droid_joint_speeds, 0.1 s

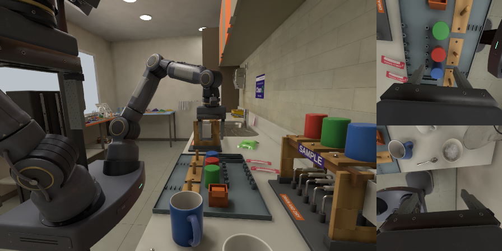R joints -18 -19 -21 96 -27 100 -8, 260 -384 304, 0 0 -100, 0 -100 0, 110. L joints -7 27 18 90 -27 75 -57, 464 124 169, -1 0 -100, -100 -1 1, 72. Torso joints 533. Base. Camera 470 -573 341, -14 97 -18, 99 13 -3

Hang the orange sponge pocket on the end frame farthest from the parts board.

[0.00, 0.00, 0.00, 0.00, 0.00, 0.00, 0.00, 0.00, -0.42, 0.48, 0.02, -0.25, -0.09, -0.07, 0.49, 0.35, 0.000, 0.000, 0.000, 0.00]
